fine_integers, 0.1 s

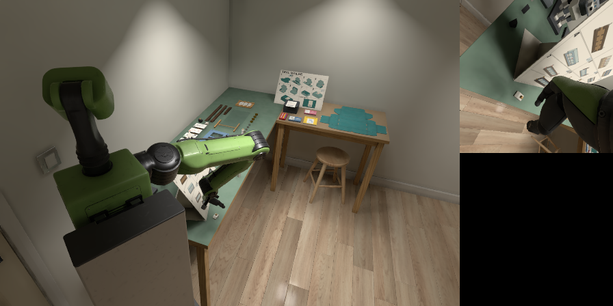R 216 -482 105, -24 -57 -79, 93 10 -36, 22, tips 15 21 124, 15 72 125, 6 44 74, -10 40 66. Base. Camera -555 89 1072, 64 -52 -57, -62 -78 2
21639,-48235,10522,17590,21990,-9382,2198,1485,2103,12444,1525,7247,12520,617,4355,7409,-1006,4025,6598,0,0,0

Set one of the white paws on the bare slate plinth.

22808,-48312,8629,17498,22739,-7874,2139,1475,2133,12395,1442,7203,12490,611,4351,7408,-1005,4025,6608,9,0,1
